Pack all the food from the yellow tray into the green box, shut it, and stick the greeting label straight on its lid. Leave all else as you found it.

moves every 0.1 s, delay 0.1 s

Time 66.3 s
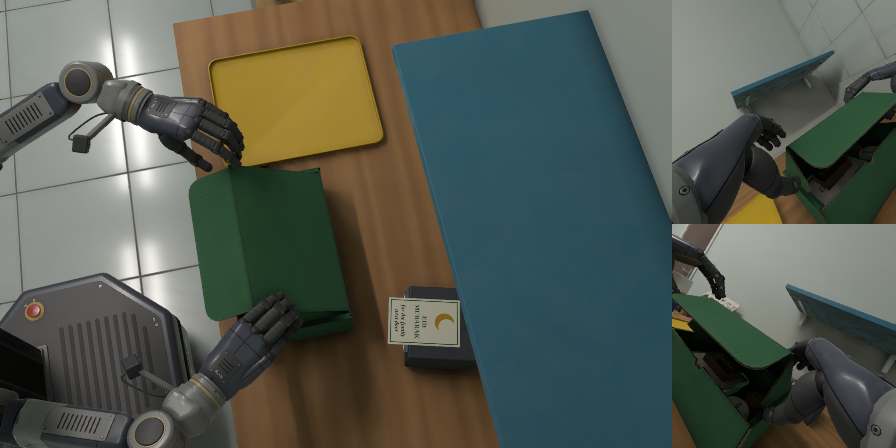C569 R473781320541571557553431549076t516501624i521593625m504592625r487593622l473594607e368784285 L450767380562570466429569514058t515486624i521408626m504420626r488419621l472421609e337783379

R499500500 L494482466498496500500i500502500m500503500r500503500l500501500
L504494455t500497500i500510500m500504500r500504500l500502500
Ri500496500 L509500450t500497500i500511500
L509501449i500511500
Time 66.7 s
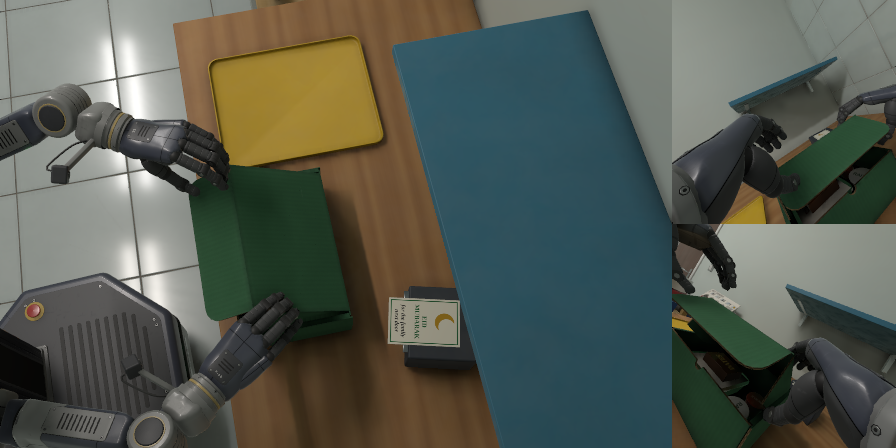C569 R473781320541572557553431549076t516501624i521593625m504592625r487593622l473594607e368784284 L451763360563570467429569511047t515484624i521420626m504423626r488423621l473421609e333783381

L509501449t500496500i500499500m500502500
Ri501496501 L509502450t500489498i500500499m500503499
R504498498i501495501 L508505456t500498500i500503500m500501500
R511496497500498500500t499504500i500497501m500496500r500496500l500496501 L508509465t500503500m500499500
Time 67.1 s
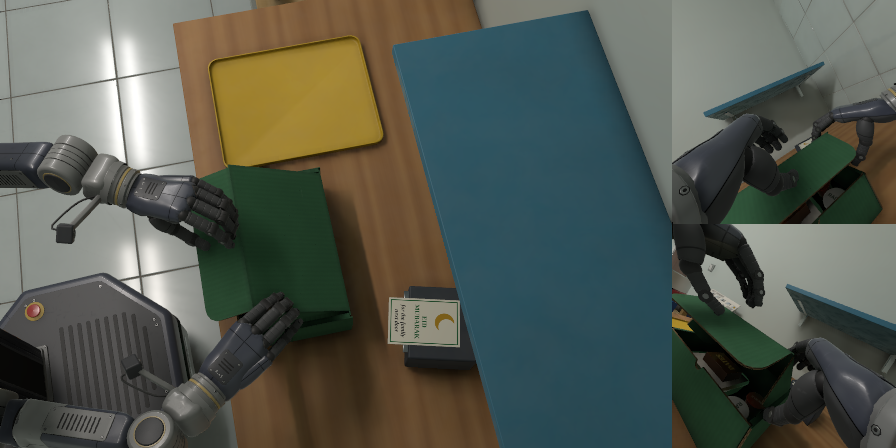C569 R474780320540572557553431549076t516501624i522592626m504592625r487593622l473594607e369784284 L455764341563570467429569511039t515477623i521421625m504426625r488423621l473421609e340784385

R525500498500495500500t499511500i499500500m500489500r500489500l500490502 L508512477i500503500
R538507499499493500500t500505501i499499500m500499500r500495500l500496501e546494451 L507512487
R546514501499490501500t501510500i500494500m500499500r500496500l500497500 L505510495t500503501
R548520503499489501500t500501500i500499500m500496500r500497500l500497500 L504507500
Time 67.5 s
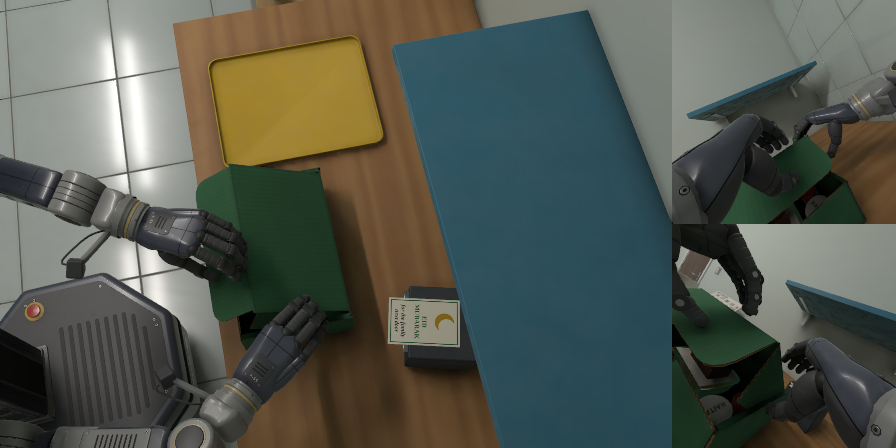C569 R491785319531573561547432557061t515511625i521587626m504588626r487585622l473587609e387782265 L458769334563570467429570511043t515482624i521424625m504424625r488423621l473421609e344784385

R546524506499489500500i500498499m500495499 L504506502
R539527508499490500500t500501500i500498500m500495500 L504505502t500502500
R524528508499493500500m500498500 L504506502
R510527507500496499500i500495500 L506507503
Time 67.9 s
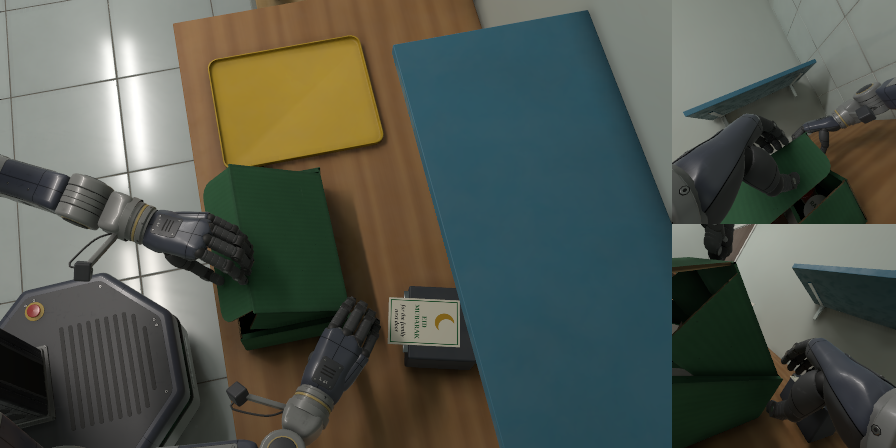C569 R504795322523574563540434563057t515512625i521585626m504582625r488582622l473584609e410772260 L460771334563570466429570511046t515485625i521424625m504423625r488423621l473421609e344784385

R501520504 L510508504
R497512502t500499500i500501500 L513508504t499498500
R497505501t500506499i500499500m500497500r500496500l500497500 L515511505r500503500l500502500
Rt500512498i500494499m500496499r500495500l500495500 L514511505t499493499i500504500m500501500r500506500l500506500
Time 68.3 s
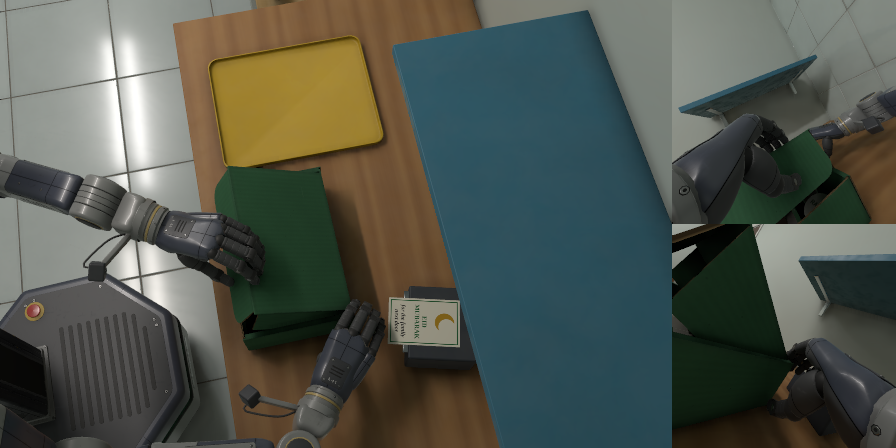C569 R505801323523573564539433563055t515513625i521585626m504581625r488581622l473583609e411772262 L465774335563570466429569511047t516485625i521423625m504424625r488424622l473421609e348784386

Rt500514498i500492499m500496499 L507514503t499489499i500506500m500502500
Rt500495500i501497500m500502500r500503500l500503500 L501517501t499492499i500504500
L496519500t499494499
L494519500t499496500i500502500
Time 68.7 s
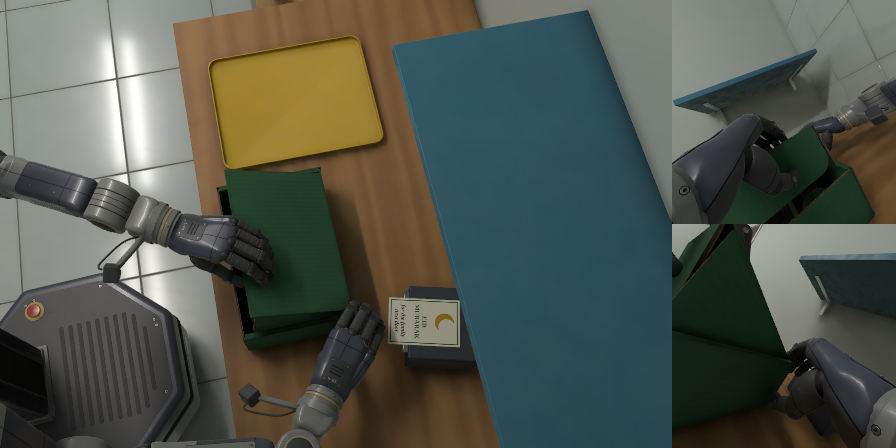C569 R505801323523573564539433563050t515517624i521583625m504580625r488581622l473583609e411772262 L466780336563570466429570511042t517482624i521424626m504425625r488428622l473427609e346784386

L495516500t498498500m500500499
Ri501496500m500501500 L497511500t498499500i500501500m500499500r499500500
L498507500i500499500
Lt498498500
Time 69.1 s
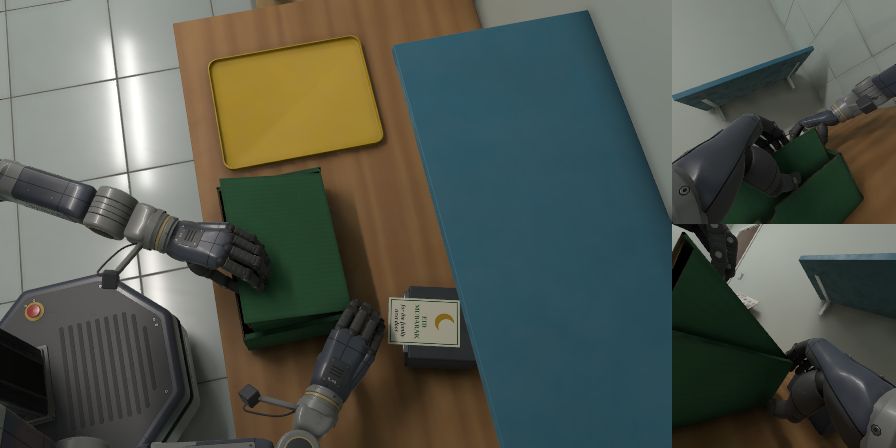C569 R505801323523573564539433563054t515513624i521583625m504581625r488582622l473584609e411772262 L465785335564569466429570511046t517485625i521424626m504424625r487427622l473427609e344784385

Ri501495500
L500501501
Ri500495501 Lt499498500r501500500
Ri500494501 L497499501t500499500r501500500
L494498500t500501500i500499500m500499500r500499500l500499500
L490498499t499502500i500498500m500498500r499498500l500497500
